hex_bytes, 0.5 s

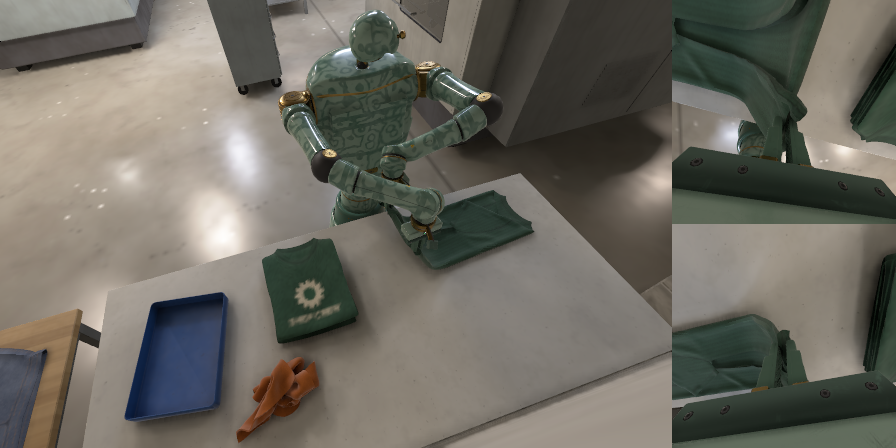R 197 856 552, 1 100 0, -93 1 -37, 9. L 127 854 732, -1 100 -1, -93 -1 -36, 7. Base. Camera 1853, -6 79 61, 100 7 0

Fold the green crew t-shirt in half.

8027F67F9800800800ECA7FF7F97F8800800800F68800800800
